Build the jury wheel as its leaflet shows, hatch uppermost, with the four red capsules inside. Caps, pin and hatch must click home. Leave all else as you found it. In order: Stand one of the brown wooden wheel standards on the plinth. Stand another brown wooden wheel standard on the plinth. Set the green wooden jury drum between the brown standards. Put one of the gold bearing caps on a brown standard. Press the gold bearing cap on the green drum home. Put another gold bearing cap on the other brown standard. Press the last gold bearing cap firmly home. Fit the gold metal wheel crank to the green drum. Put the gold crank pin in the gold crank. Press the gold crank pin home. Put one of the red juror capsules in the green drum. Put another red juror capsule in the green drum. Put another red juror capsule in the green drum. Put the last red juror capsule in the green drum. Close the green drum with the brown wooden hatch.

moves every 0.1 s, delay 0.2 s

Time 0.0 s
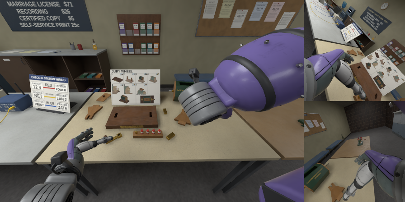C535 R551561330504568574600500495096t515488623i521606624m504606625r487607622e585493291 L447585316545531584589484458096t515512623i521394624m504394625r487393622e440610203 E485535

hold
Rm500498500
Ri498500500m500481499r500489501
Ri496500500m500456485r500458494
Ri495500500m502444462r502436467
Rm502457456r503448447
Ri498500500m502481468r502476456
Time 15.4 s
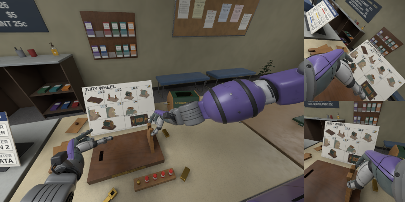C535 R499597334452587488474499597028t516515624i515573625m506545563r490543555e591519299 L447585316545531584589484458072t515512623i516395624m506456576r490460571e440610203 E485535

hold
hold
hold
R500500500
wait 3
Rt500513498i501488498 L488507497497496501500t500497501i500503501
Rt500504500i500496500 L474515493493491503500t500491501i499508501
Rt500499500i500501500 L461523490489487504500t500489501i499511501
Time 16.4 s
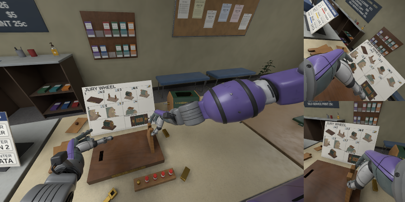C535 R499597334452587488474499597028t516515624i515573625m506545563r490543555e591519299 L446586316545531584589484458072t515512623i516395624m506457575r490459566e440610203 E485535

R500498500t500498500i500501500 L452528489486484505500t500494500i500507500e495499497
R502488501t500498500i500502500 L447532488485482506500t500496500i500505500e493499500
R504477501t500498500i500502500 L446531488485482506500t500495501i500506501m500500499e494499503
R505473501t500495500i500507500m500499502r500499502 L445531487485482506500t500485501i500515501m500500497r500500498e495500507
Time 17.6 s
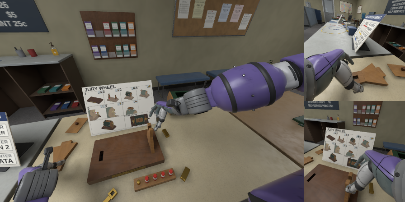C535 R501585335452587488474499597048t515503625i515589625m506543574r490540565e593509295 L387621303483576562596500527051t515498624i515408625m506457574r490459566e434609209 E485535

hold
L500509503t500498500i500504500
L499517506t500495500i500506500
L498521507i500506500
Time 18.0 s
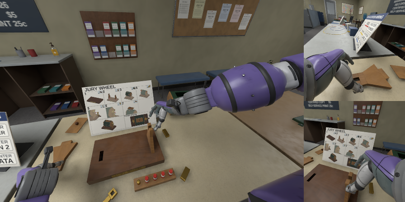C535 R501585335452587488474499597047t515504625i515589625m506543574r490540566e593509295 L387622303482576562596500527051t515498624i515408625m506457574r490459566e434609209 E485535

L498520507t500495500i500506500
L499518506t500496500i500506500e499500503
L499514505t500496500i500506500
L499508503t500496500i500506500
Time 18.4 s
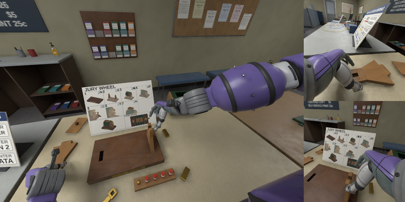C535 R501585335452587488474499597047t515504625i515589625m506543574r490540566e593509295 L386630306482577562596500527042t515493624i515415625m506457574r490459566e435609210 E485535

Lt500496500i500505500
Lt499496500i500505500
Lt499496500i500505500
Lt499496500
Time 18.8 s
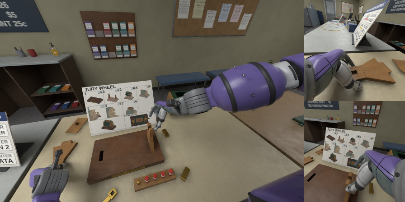C535 R501585335452587488474499597047t515504625i515589625m506543574r490540566e593509295 L386633307482576562596500527034t516489624i515423625m506457574r490459566e435609211 E485535

Lt499496500i500505500
Lt499495500i500501500
Lt499499500
Lt500493499i501507499m500500499r500500498
Lt500486498i501514497m500500497r500500497
Lt500482497i502517496
Lm500500497r500500497
Lt500482497i502517496m500500497r500500497
Lm500500497
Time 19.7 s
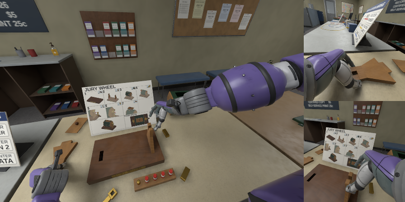C535 R501585335452587488474499597047t515504625i515589625m506543574r490540566e593509295 L386633307482576562596500527028t516485624i515427625m506457571r490459563e435609211 E485535

L499498500t500482497m500500497r500500497
L499486503m500500497
L498471507
L496459512m500500497r500499497
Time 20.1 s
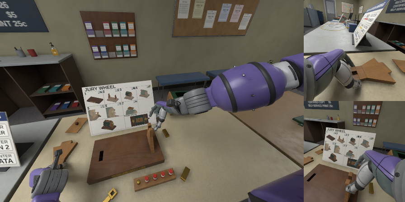C535 R501585335452587488474499597047t515504625i515589625m506543574r490540566e593509295 L386630307482576562596500527028t515485624i515427625m506456568r490459560e434609212 E485535

L495455517e487495529
L493455524t502482497m500500497e484491538
L491459530m500499498r500499499e486488543
L490464534e488485546
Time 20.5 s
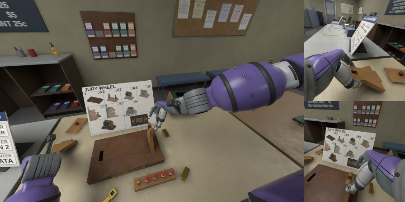C535 R501585335452587488474499597047t515504625i515589625m506543574r490540566e593509295 L384614313482576562596500527028t515485624i515427625m506456565r490458557e431608219 E485535

L491465536500501500500e489482545
L497466531500505500500e489483535
L506468522500511501500e490486521
L518478507499518502500e491496498
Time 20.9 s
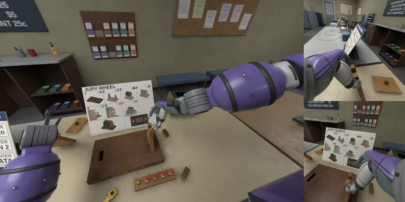C535 R501585335452587488474499597047t515504625i515589625m506543574r490540566e593509294 L380599327483577562597500526028t515484624i515427625m506455563r490458556e426602238 E485535

L527486495499524503500e491504481
L531493489499526503500e491507473
L533493488499527503500e490505473
L533493488499526503500e489502475
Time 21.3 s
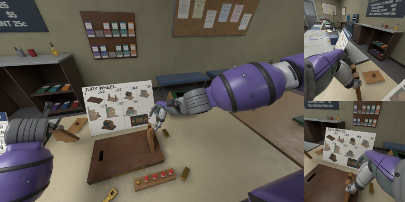C535 R501585335452587488474499597047t515504625i515589625m506543574r490540566e593509295 L391590329501578563600504493027t515484624i515428625m506455563r490458556e421600237 E485535

L533493488499527503500
L532493489499527502500
L533493489499527502500
L533494489499527502500
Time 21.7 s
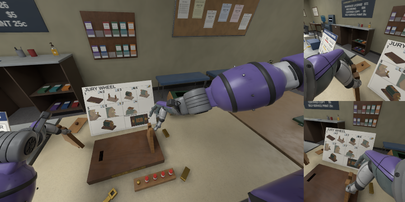C535 R501585335452587488474499597047t515504625i515589625m506543574r490540566e593509295 L406587324521579557589508456026t515483624i515428625m506455563r490458556e416601228 E485535

L533493489499527502500
L533493489499527503500
L533493489499527503500
L534493490498527502500
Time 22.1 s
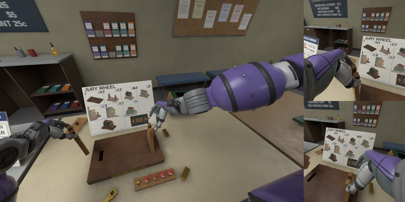C535 R501585335452587488474499597047t515504625i515589625m506543574r490540566e593509295 L421584319537582544565511425025t516482624i515429625m506455563r490458556e411598223 E485535

L533493490498526502500
L527497492499522502500
L520502494500516501500
L511506497500509500500
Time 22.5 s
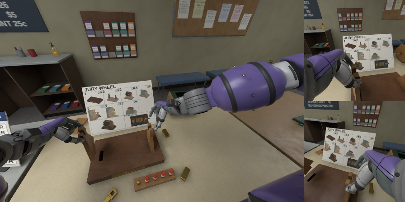C535 R501585335452587488474499597047t515504625i515589625m506543574r490540566e593509295 L434582314546584527534511407024t516481624i515430624m506455563r490458556e406595223 E485535

L505508498
L501508499499501499500
L500508500
L500509500
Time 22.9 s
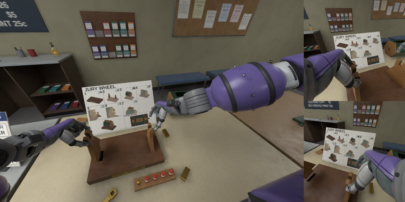C535 R501585335452587488474499597047t515504625i515589625m506543574r490540566e593509295 L437585313549584523526511404023t516481624i515430624m506455563r490458556e406595222 E485535

L500509500
L500505500
hold
hold
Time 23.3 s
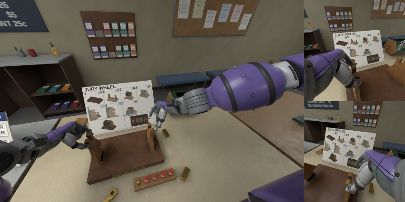C535 R501585335452587488474499597047t515504625i515589625m506543574r490540566e593509295 L437589313549584522526510404023t516481624i515430624m506455563r490458556e407596220 E485535

hold
L500501501
L500502502
L500504503
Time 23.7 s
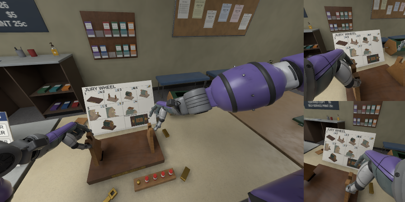C535 R501585335452587488474499597047t515504625i515589625m506543574r490540566e593509295 L437589314549584522526510404023t516481624i515430624m506455563r490458556e407596220 E485535

L500505502
L501505501
L501504499
L500504499
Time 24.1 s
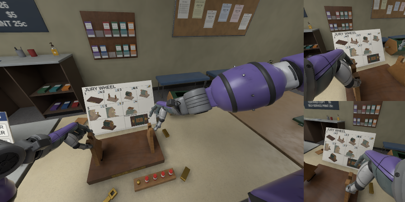C535 R501585335452587488474499597047t515504625i515589625m506543574r490540566e593509295 L437591314549584522526510404023t516481624i515430624m506455563r490458556e408597220 E485535

L499503501499500500500
L499503503497500499500
L499502504496500499500
L499501505496500499500
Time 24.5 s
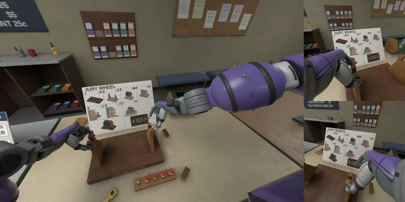C535 R501585335452587488474499597047t515504625i515589625m506543574r490540566e593509295 L437593315549584521526508404025t516482624i515429625m506455563r490458556e408597220 E485535

L498502505496500499500
L498502505497500499500
L499503504498500499500
L499504503
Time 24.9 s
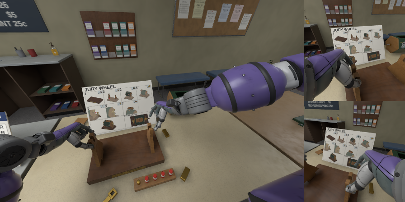C535 R501585335452587488474499597047t515504625i515589625m506543574r490540566e593509295 L437593316551585516526503404026t515483624i515428625m506455563r490458556e407596223 E485535

L499505502499500500500
L500505501
L500505500
L500505500
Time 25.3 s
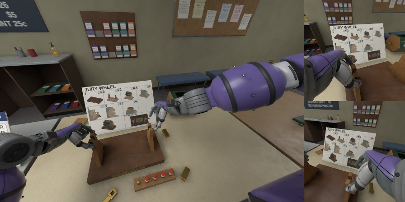C535 R501585335452587488474499597047t515504625i515589625m506543574r490540566e593509295 L437596318551585515526501403028t516484624i515427625m506455563r490458556e408596224 E485535

L500505500
L500504500
hold
hold
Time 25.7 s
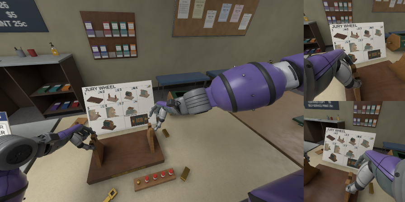C535 R501585335452587488474499597047t515504625i515589625m506543574r490540566e593509295 L437597318551585515526501403028t516484624i515427625m506455563r490458556e408596223 E485535

R500500501t500499500i501501500m500500501
Rt500496500i502505500m499501512
Rt500490500i505511500m499510532
Rt500486499i506514499m499538547
Rt500488498i506510499m501560538
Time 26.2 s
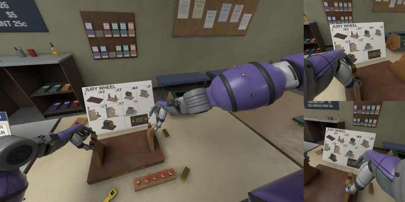C535 R501585335452587488474499597050t515502625i516592626m506543581r490540566e593509295 L437598318551585515526501403028t516484624i515427625m506455563r490458556e408596223 E485535

Ri504506499m501547519
Rm501529502
Ri501501500m501511500
hold
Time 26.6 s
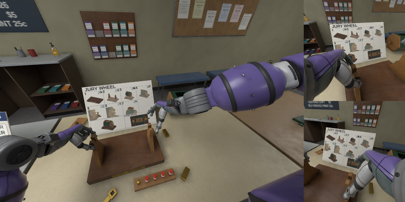C535 R501585335452587488474499597096t515489623i523605624m506598626r490540566e593509295 L437597318551585515526501403028t516484624i515427625m506455563r490458556e408596223 E485535

Rm500503500
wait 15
Lt499482497r500499499
hold
hold
hold
hold
hold
hold
L500500500
hold
hold
hold
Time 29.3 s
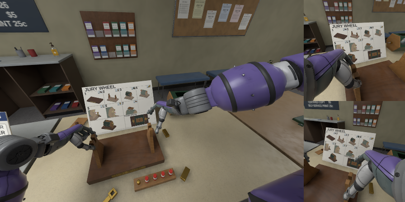C535 R501585335452587488474499597096t515488623i523606624m506606625r490540566e593509295 L437597317551585515526501404028t516484624i515427625m506455563r490457555e408596223 E485535

L500500500
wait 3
R511493504504503499500t500506501i500498500m500498500 Lt500485498i502515498
R524484509510507498500t500513501i500493501m500492500 Lt500494499i501506499
R537476514516511497500t500517501i500488501m500487500 Lt500501500i500499500
R546471517519514497500t500515501i500486501m500487501 L500498500
R550469518518515496500t500514500i500488500m500487500 L498489499t500502500i500498500
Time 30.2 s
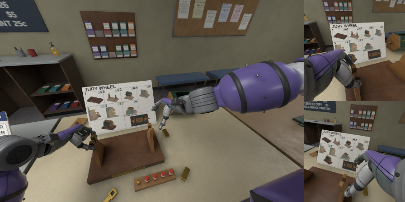C535 R510579339454589504483487598084t515500624i523599625m506599625r490540566e601511288 L437597317551585515526501404030t516485624i515426625m506455563r490457555e408596223 E485535

R551470517516514496500t500506500i500489500m500488500 L496478499t500502500i500498500
R552470516514512496500t500504500i500490500m500488500 L494469500500498499500t500504500i500495500m500500501
R553470516512512497500t500503500i500495500m500495500 L493464502500495499500t500508500i500489500m500501505r500502505
R554471516510511497500i500496500m500496500 L491458507501488498500t500508500i500488500m500502507r500501505
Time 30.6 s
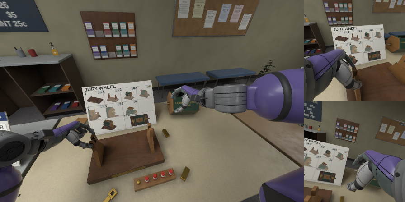C535 R529568347461586531499466594059t515511624i523585626m506585625r490540566e612517276 L435591317551585515527501404033t515487624i515424625m506455563r490457555e407595225 E485535

R554472515508511497500t500505500 L490455512502482496500m500501507r500501505
R553472515507511497500t500501500e507539478 L492462512502482496500m500500506r500501505
R553473516507511497500t500504500i500497500m500497500e502528485 L495473509502487498500r500501505
R555473518506512497500t500499500i500499500m500499500e501518490 L497486505501492499500m500499503r500501504
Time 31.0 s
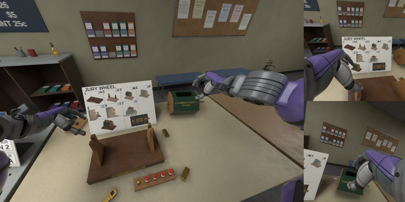C535 R552555354471582549513453587050t515515624i523580626m506580625r490540566e621536261 L431573321551582527545501411046t515495624i515412625m506457571r490458561e404590235 E485535

R553475519505512498500m500501500e500509495
R552482523504514497500m500501500e500496501 Lm500500501r500501501
R548493528502514497500 L500500500
R526515534497509496500
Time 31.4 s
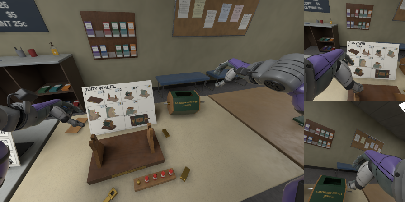C535 R579543363485579560527445579049t515515624i523579626m506579625r490540566e621544257 L430568323549581533554502416047t515496624i515411625m506456574r490459565e404587240 E485535

R502533540494502495500
R485539546494497494500
R476535548496493494500e471445548
R471533548497491494500e463463552 L499500500
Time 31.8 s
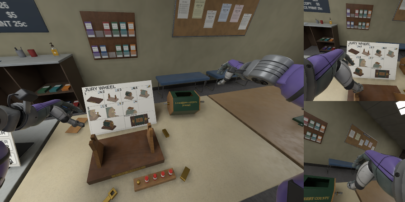C535 R585552377494582556529448580050t515514624i523579626m506579625r490540566e620532263 L430568323549581533554502416047t515496624i515411625m506457574r490460566e404587240 E485535

R467536547497490494500e459483553
R466537545498490494500
R465538544499490494500
R466538542499490494500
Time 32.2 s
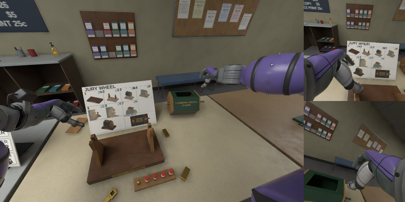C535 R574566397495586551514450585050t515514624i523579626m506579625r490540566e606515284 L430568323549581533554502416047t515496624i515411625m506457574r490460566e404587240 E485535

R467536539500490494500
R473530530500492495500e464529527
R481522520500495496500e475525516
R489512511e485516509
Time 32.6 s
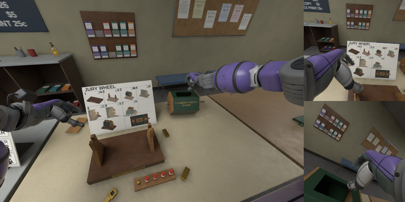C535 R560582416496587550496450587050t515514624i523579626m506579625r490540566e583524305 L430568323549581533554502416047t515496624i515411625m506457574r490460566e404587240 E485535

hold
hold
hold
hold
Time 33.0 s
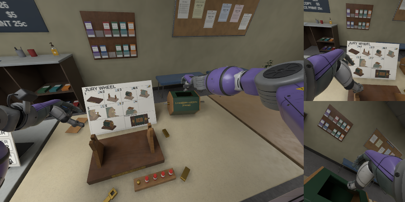C535 R557585419496587550494450586050t515514624i523579626m506579625r490540566e580528307 L430568323549581533554502416047t515496624i515411625m506457574r490460566e404587240 E485535

hold
R499511502t500505500i500495500m500495500
R499522505500499500500
R499529506t500505500i500495500m500495500
R499525506499500500500t500504500i500494500m500495500
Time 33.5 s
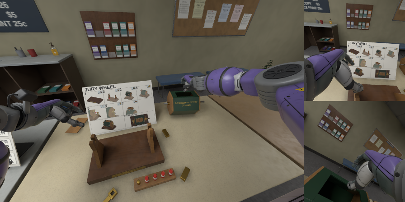C535 R557586419496587550494450586048t515515624i523578626m506578625r490540566e579529307 L430568323549581533554502416047t515496624i515411625m506457574r490460566e404587240 E485535

R499515504t500504500i500494500m500495500
Rt500504500i500494500m500495500
R501500500t500504500i500494500m500495500
Rt500504500i500494500m500495500
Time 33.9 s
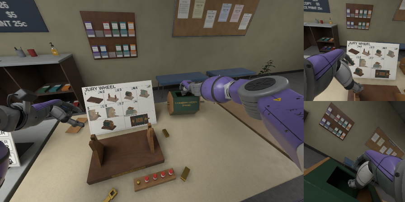C535 R557596421496587549493451587034t515521624i523569626m506571625r490540566e574538309 L430568323549581533554502416047t515496624i515411625m506457574r490460566e404587240 E485535

Rt500504500i500494500m500495500
Rt500504500i500494500m500495500
Rt500504500i500494500m500495500
Rt500505500i500494500m500495500
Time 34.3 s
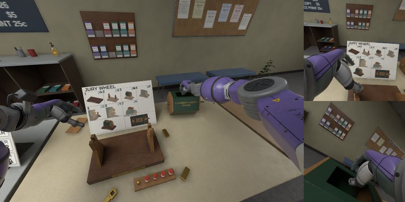C535 R557596421496587549493451587023t515526624i523562626m506565625r490540566e574538309 L430568323549581533554502416047t515496624i515411625m506457574r490460566e404587240 E485535

Rt500505500i500494500m500495500
Rt500505500i500494500m500495500
R500501500t500505500i500499499m500495500
R500502500t500500499i500499499m500495500
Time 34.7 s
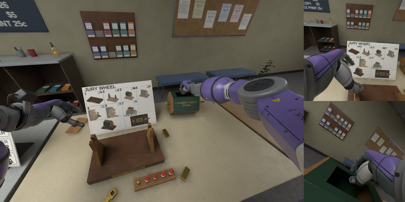C535 R557596421496587549493451587012t515531625i524557626m506558626r490540566e574538309 L430568323549581533554502416047t515496624i515411625m506457574r490460566e404587240 E485535

Rt501511497i498491497m500495498
Rt503529488i496481493m499487492r500500497
Rt506543477i494473488m498479486
Rt507545473i493472485m498477485r500500497
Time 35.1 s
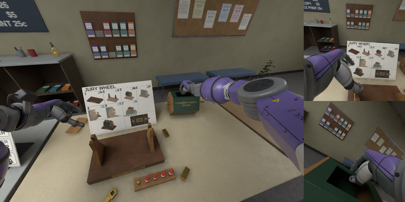C535 R557596422496587549493451587010t515532624i524556626m506556626r490540566e574539309 L430568323549581533554502416047t515496624i515411625m506457574r490460566e404587240 E485535

Rm498478486r500500497
R499493499t506544474 L493500498
R499483499r500500497 L482500495
R499471498t506545473r500501497 L468500491
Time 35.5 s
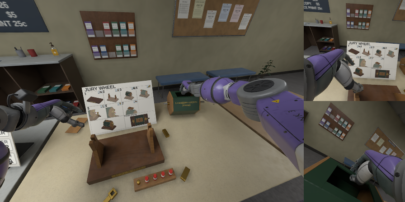C535 R557596422496587549493451587006t515534624i524555626m507555625r490540562e575539309 L430568323549581533553502416047t515496624i515411625m506457574r490460566e403587239 E485535

R498466495e509471496 L456500488
R493463486t507545473i493474486r500501497 L451500486
R488463477 L453500486
R485461470 L459499489
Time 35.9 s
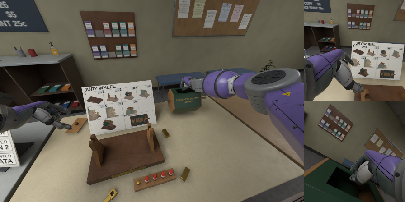C535 R556587421496587550493450586005t515534624i524554626m507555625r490541559e577531308 L418568320549581533554502416047t515496624i515411625m506457574r490460566e399586233 E485535

R482462466498499500500r500501499 L469500491
R480461466 L482500494
R478462467 L493500498
R474466468498498499500
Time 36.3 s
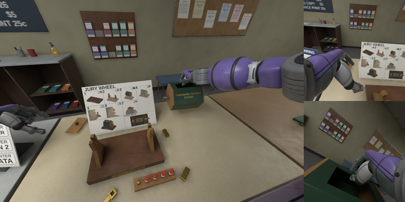C535 R549570408495587550493450586005t515534624i524554626m507555625r490542556e588514300 L400568315549581533553501415047t515496624i515411625m506457574r490460566e395583226 E485535

R468468469e502478490 L500500500
R463473473499498500500
R457478476499498500500
R453485480499497500500
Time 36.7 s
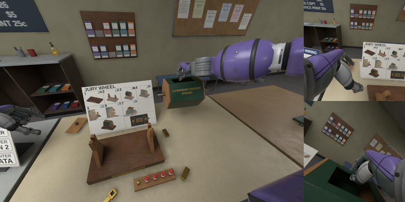C535 R538557395495587549491450586005t515534624i524554626m507555625r490542556e590506295 L399568315549581533553502416047t515496624i515411625m506457574r490460566e394583226 E485535

R450490485499497500500
R449495488499497500500e469492514
R449498489498497499500e473504516
R456499490e478512516
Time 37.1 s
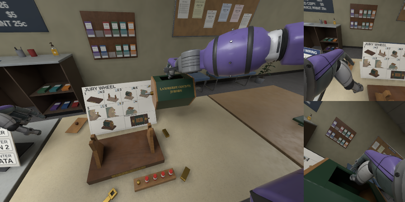C535 R520552388493587550489450586004t515535624i524554626m507555625r490542556e583501297 L399568315549581533554502416047t515496624i515411625m506457574r490460566e395583226 E485535

R466498492498498500500e482507511
R480496495
R492497497
hold
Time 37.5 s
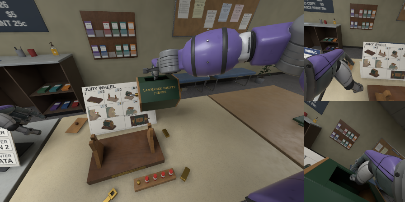C535 R502552385492587548486451586004t515535624i524554626m507555625r490542556e574504303 L399568315549581533554502416047t515496624i515411625m506457574r490460566e395583226 E485535

hold
R500498499t508544473r500501499
hold
hold
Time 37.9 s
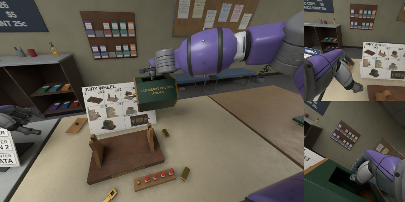C535 R500552384491587548485451586005t515535624i524554626m507555625r490542556e572504304 L399568315549581533554502416047t515496624i515411625m506457574r490460566e395583226 E485535

hold
B499499500
B495494500
B487486500
